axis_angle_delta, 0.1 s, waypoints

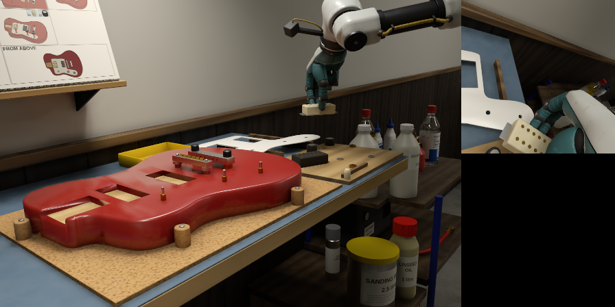R 381 -596 121, -1 0 -100, 40 -92 0, 33, tips 15 23 124, 23 70 126, 6 70 125, -11 42 56, -22 42 51. Base. Camera 277 443 258, 29 -93 -24, -96 -29 -4

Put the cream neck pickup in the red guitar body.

position: -0.1 0.7 0.5; rotation: 0.53 -0.38 0.76 0.4; gripper: 1.9; thumb: 0.2 2.3 -0.6; index: -0.1 -1.3 -0.3; middle: 0.0 -1.1 -0.4; ring: 0.1 -0.1 0.0; little: 0.0 0.0 0.0
base: 0.0 0.2 0.0
